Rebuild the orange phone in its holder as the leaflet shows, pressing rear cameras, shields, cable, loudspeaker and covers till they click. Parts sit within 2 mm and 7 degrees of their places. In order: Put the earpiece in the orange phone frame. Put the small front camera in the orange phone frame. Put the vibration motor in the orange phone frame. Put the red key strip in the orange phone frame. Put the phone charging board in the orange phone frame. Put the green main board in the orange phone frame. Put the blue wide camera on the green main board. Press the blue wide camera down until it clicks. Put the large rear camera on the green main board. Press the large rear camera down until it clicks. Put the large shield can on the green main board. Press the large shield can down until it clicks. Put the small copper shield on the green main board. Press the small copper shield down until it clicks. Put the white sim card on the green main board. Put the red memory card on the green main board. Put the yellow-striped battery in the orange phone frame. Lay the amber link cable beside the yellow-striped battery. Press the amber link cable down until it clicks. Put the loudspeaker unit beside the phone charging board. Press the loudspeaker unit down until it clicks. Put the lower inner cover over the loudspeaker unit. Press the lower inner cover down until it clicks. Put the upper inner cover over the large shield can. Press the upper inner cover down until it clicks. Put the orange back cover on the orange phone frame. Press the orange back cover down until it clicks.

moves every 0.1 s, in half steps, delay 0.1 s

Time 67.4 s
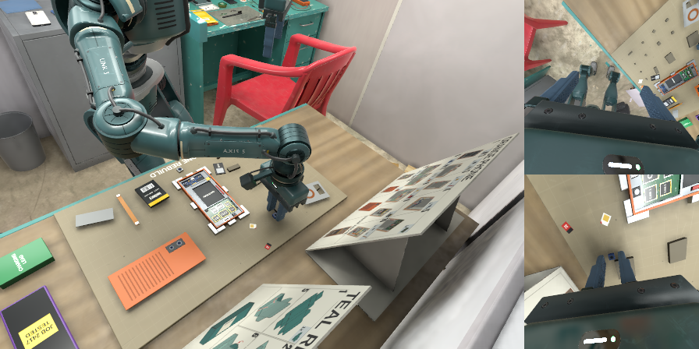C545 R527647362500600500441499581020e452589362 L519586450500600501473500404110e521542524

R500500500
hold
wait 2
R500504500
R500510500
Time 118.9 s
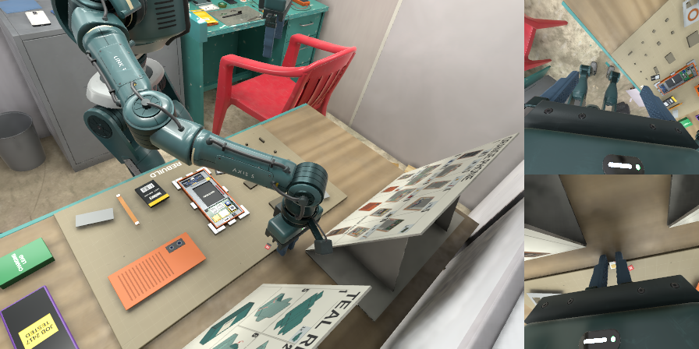C545 R532650341499600501424499435011e463588368 L519586450500600501473500404110e521542524

R500500500500500500497
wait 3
R500484500
R500468500
R496464502500504500500
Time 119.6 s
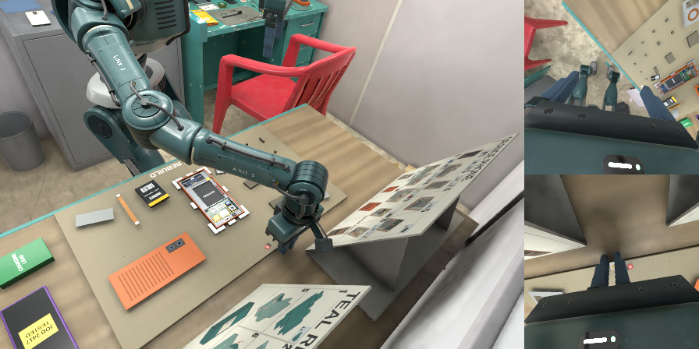C545 R532648341499600501424499435011e463588367 L519586450500600501473500404110e521542524

R490472506498510502500
R478482511494526508500
R463490521490542512500
R447498530483560515500e463498479
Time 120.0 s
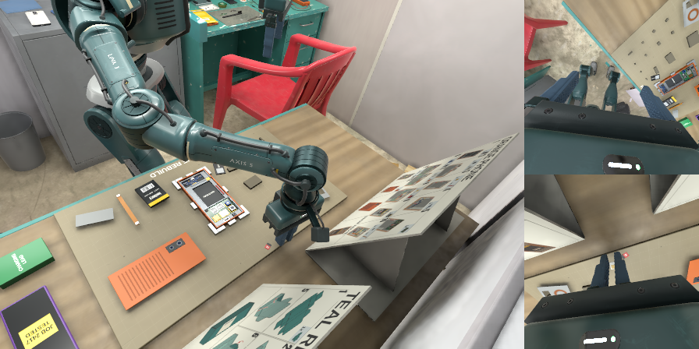C545 R528643344494600497414493450011e458586364 L519586450500600501473500404110e521542524

R437500538477572517500
R431500542473578515500
R429502542470578513500
R429502540466578511500
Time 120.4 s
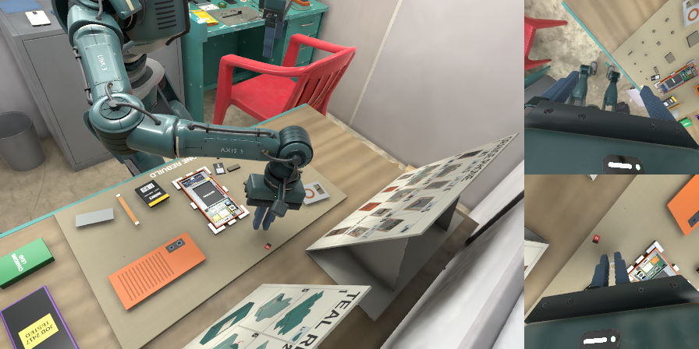C545 R515642351481597486402480497011e452586361 L519586450500600501473500404110e521542524

R429502542462578509500e480506493
R431502542458576507500e484486491
R433504540458572505500e494482494
R443504534462560503500e498494498
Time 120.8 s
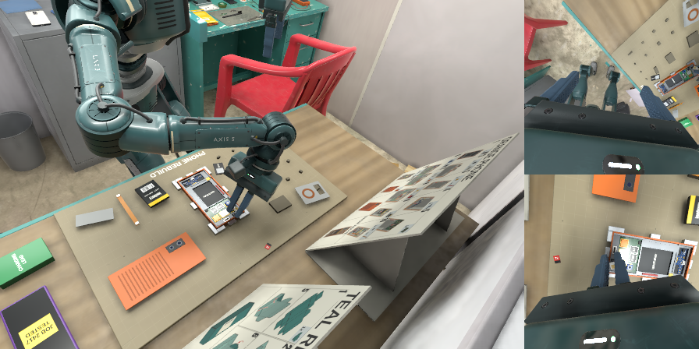C545 R499643360463589472421486560011e446586358 L519585450500600501473500404110e521542524

R455508526468546501500
R471508517478528499500
R486506510490516500500
R494502504
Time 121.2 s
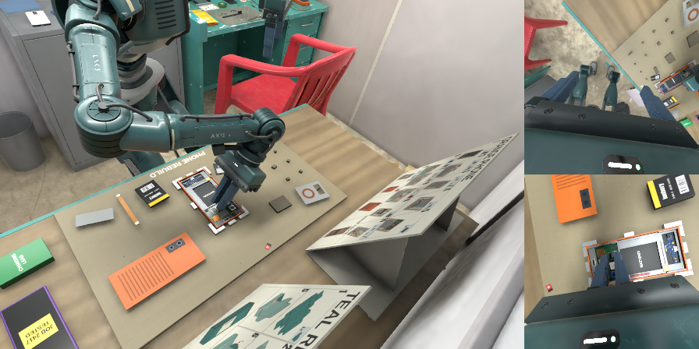C545 R492644364457584467436498577011e446587358 L519586450500600501473500404110e521542524

hold
R500500500500500500500
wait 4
R500504498502498496500
R500506498504498494500
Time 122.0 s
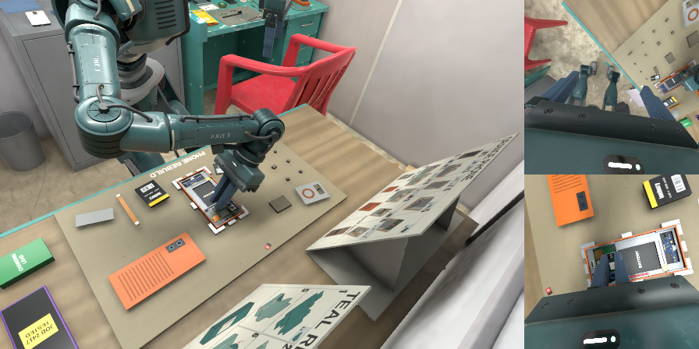C545 R492644364456584467438498578011e445587358 L519586450500600501473500404110e521542524

R498506500
R498508500500500498500
R500508500
hold
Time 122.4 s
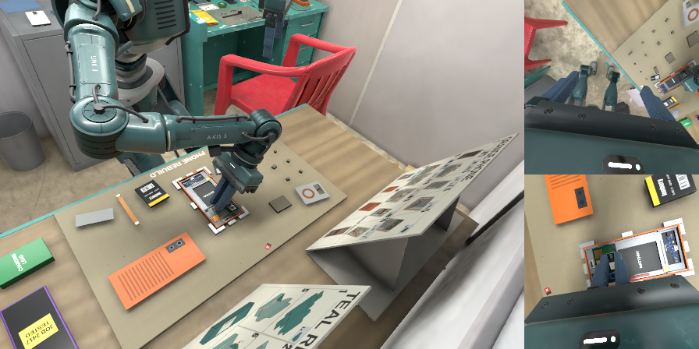C545 R492646364459585468437499578011e444587358 L519586450500600501473500404110e521542524

R502502502
hold
hold
hold
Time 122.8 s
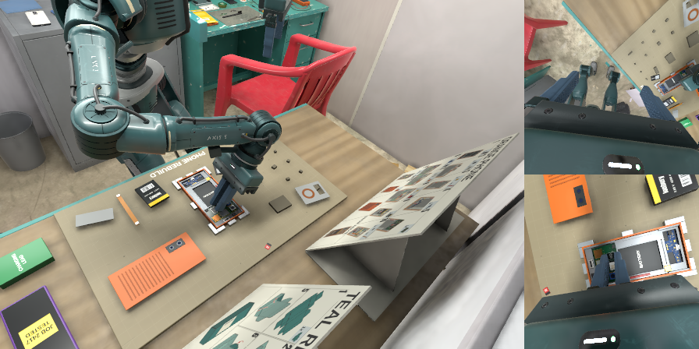C545 R492646364459585468437499578011e444587358 L519586450500600501473500404110e521542524

hold
R500500500500500502500
R500500498498500504500
hold
R500500500
hold
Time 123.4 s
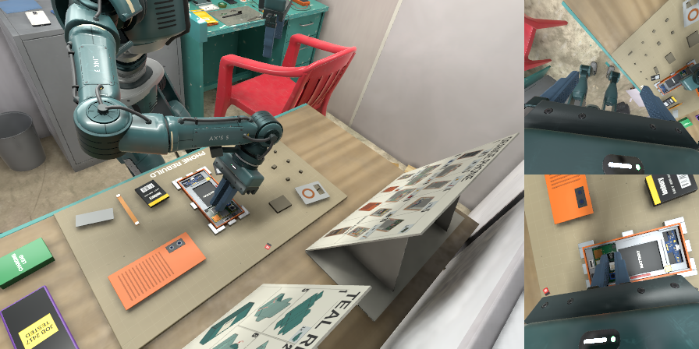C545 R492646364457584467437498578011e445588358 L519586450500600501473500404110e521542524

hold
hold
R500500500500500500504
hold
hold
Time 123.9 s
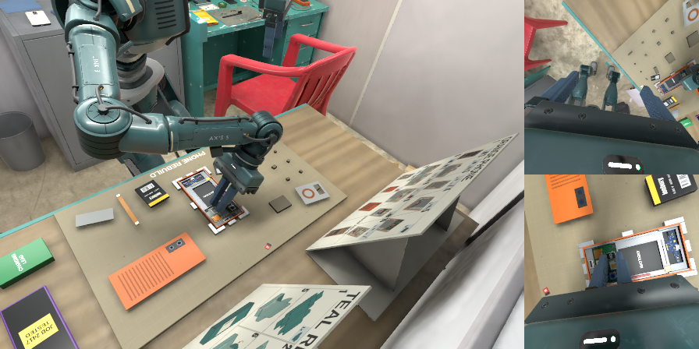C545 R492646364457584467437499578015e445588358 L519586450500600501473500404110e521542524

hold
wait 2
R500494500
R502488498
R514484486504494496500
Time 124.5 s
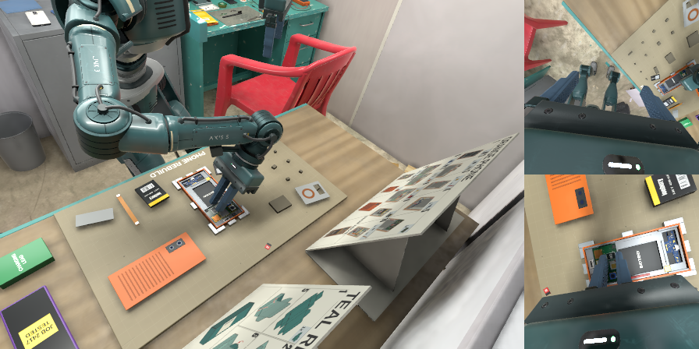C545 R492645364457584467437499578015e445587358 L519586450500600501473500404110e521542524

R531488471510488492485
R562492444521480485500
R587496423527472479500
R599500413529466473500
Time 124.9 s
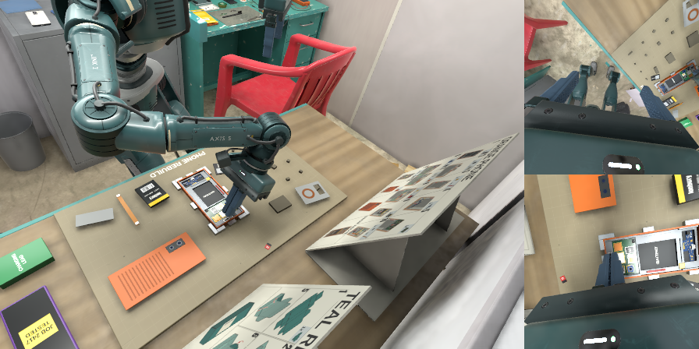C545 R504643353470592474427495568000e446585358 L519586450500600501473500404110e521542524

R595506415527466471500e526488507
R574512432521474477500e526496511
R549518458513484482500e518506511
R525520481506492490500e510508506
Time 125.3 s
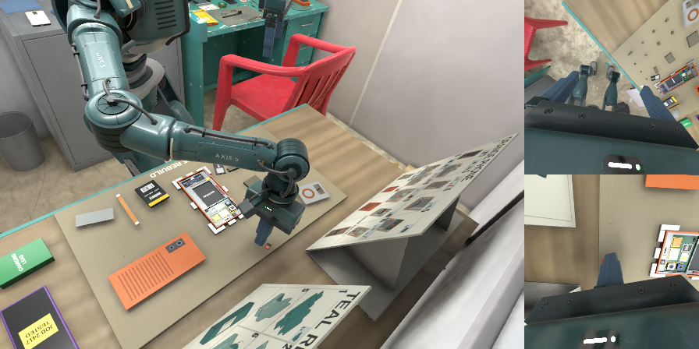C545 R519645340487598485416497554000e451584360 L519585450500600501473500404110e521542524

R508516492
R502508500
hold
hold
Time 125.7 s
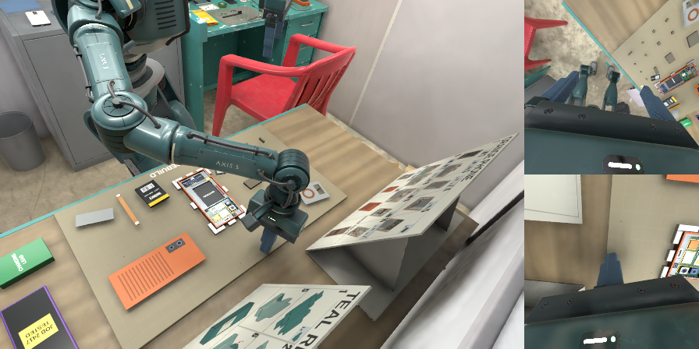C545 R521648339491599486415499552000e452585361 L519586450500600501473500404110e521542524

hold
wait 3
R510500514
R517502527498498500500
R515506523
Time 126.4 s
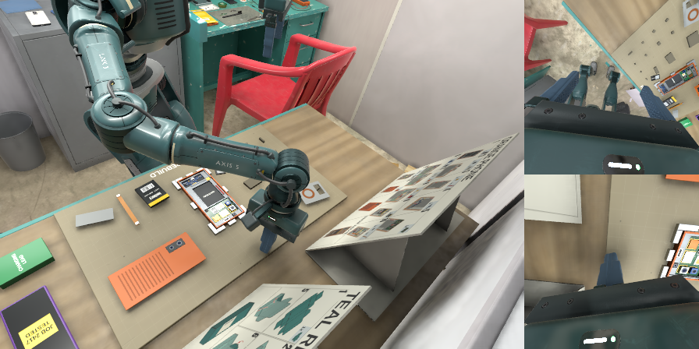C545 R521648340490599486415499552000e453586361 L519586450500600501473500404110e521542524

R506508508
R500510500
R500508500
R500508500
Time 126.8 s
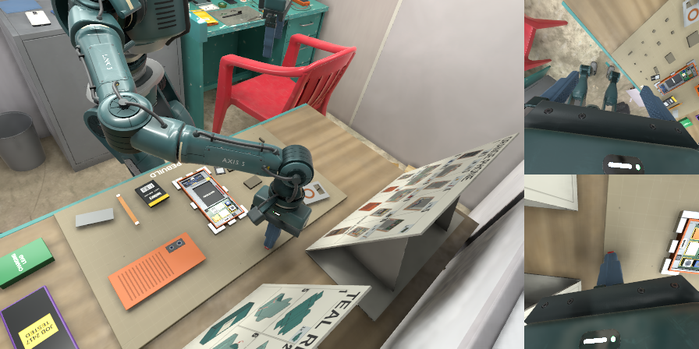C545 R523649343491598485414500551000e454587362 L519586450500600501473500404110e521542524

R500510500
R498512500500492500500
R498512498500484500500
R498512496502472502500
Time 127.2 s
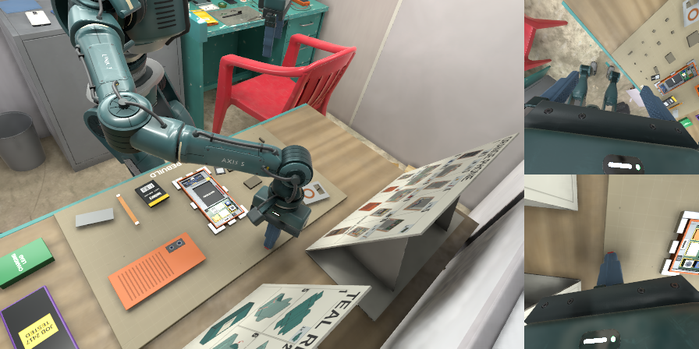C545 R523649343492599485412500548000e454587362 L519585450500600500473500404110e521542524

R496512494502462502500
R494512492500456502500
R492512490498454502500
R492512488498454502500
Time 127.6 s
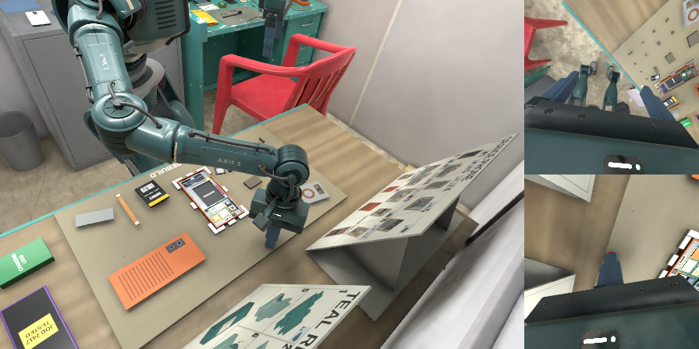C545 R524649342496599484404500527000e452587361 L519586450500600500474500404110e521542524

R492512488500456502500
R494512488500456502500e484494493
R494512488498454502500
R494512486498454502500
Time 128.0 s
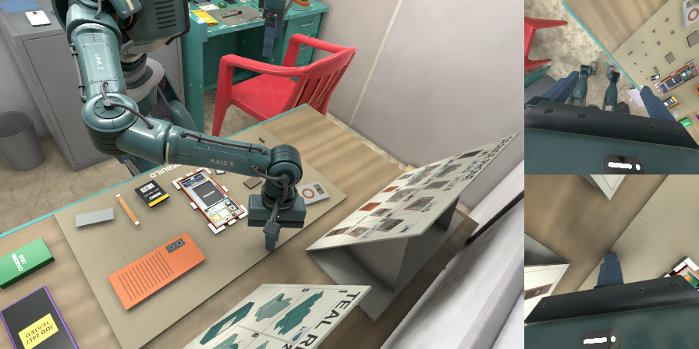C545 R523649341502599484401500490000e448585359 L519585450500600500473500404110e521542524

R494512488500454502500
R494512488500454502500
R496512488498454502500
R496512488498454502500
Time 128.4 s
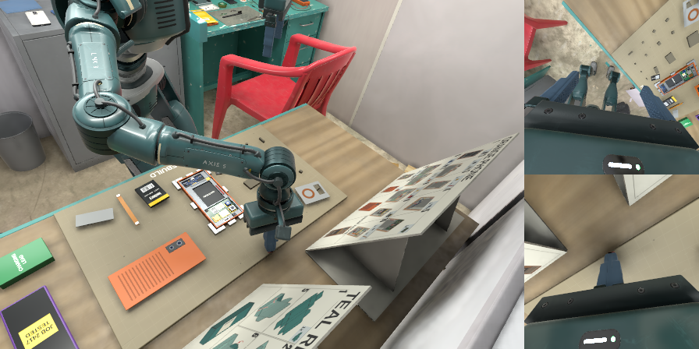C545 R524649341507599486408501461000e446585358 L519586450500600500473500404110e521542524

R496512488498456502500
R496512488498466502500
R496512490498476502500
hold
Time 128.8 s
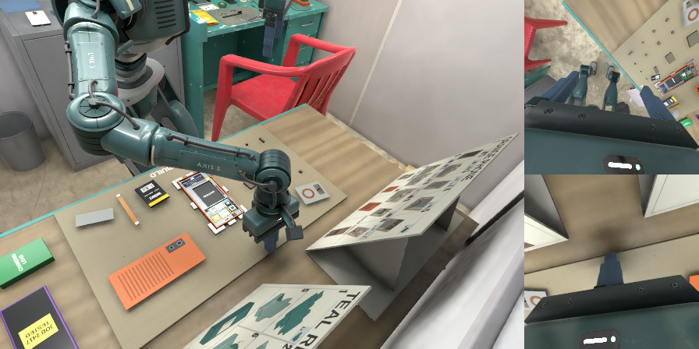C545 R524649340511599488425500434000e444585358 L519585450500600500473500404110e521542524

R496510492
R496506492
R496500494
R496500496500500500500
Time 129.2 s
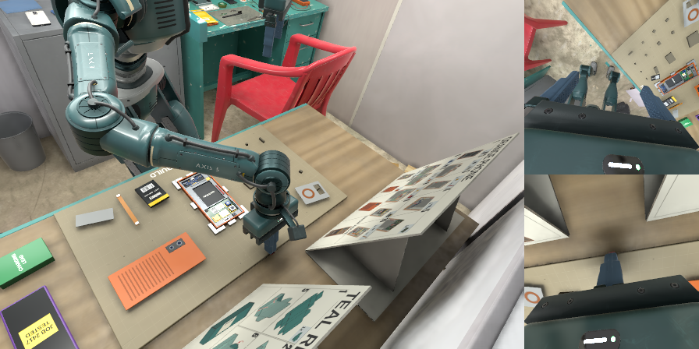C545 R524649339511599488427500432000e444585357 L519586450500600500473500404110e521542524

R498500498
hold
hold
R500490500
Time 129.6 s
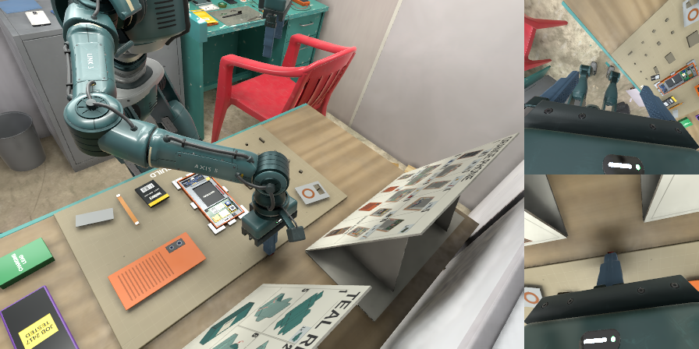C545 R523649339511599488427500432000e444585357 L519585450500600501473500404110e521542524

R500480498500500502500
R504480492506502506500
R510488486514504512520
R515500484518506515500
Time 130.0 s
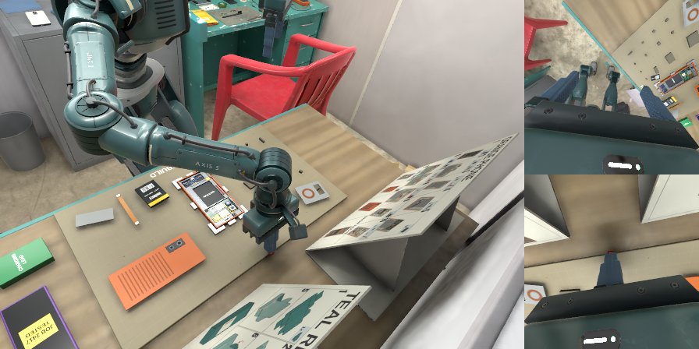C545 R524646338508599491426500433000e448584359 L519585450500600501473500404110e521542524

R512510486518506515500
R506514492512504508500
R502512498
hold
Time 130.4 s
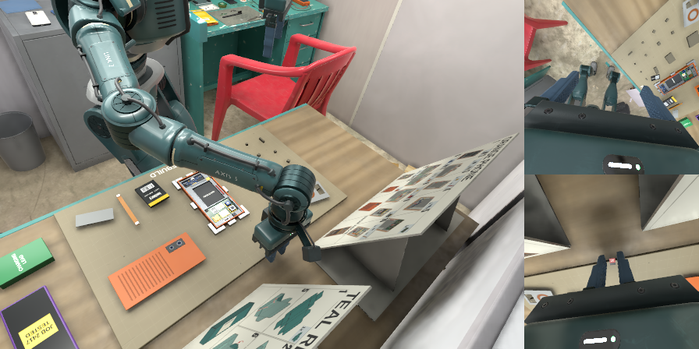C545 R526648336499600501424500435020e457585363 L520586450500600501473500404110e521542524

hold
R500502498
hold
hold
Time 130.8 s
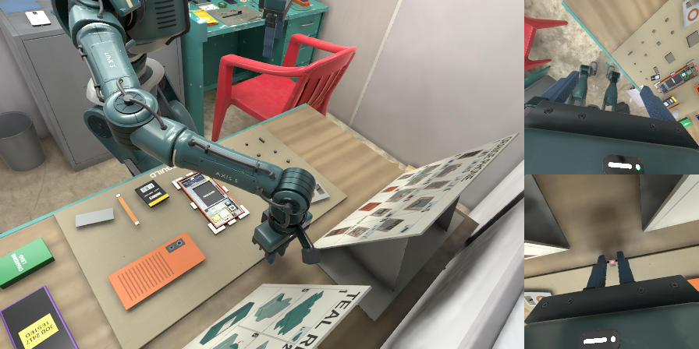C545 R526648335499600501424500435020e457585363 L519586450500600501473500404110e521542524

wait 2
R500504500
R502506500
R502508500
R502508500
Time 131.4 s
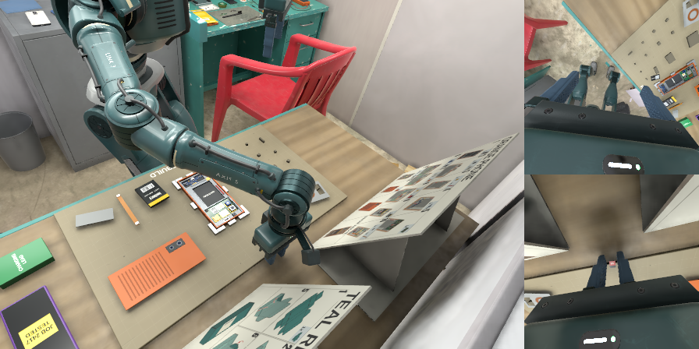C545 R526649335499600501424500435020e457585363 L519586450500600501473500404110e521542524

hold
hold
R500500502
R498500502
R498500502
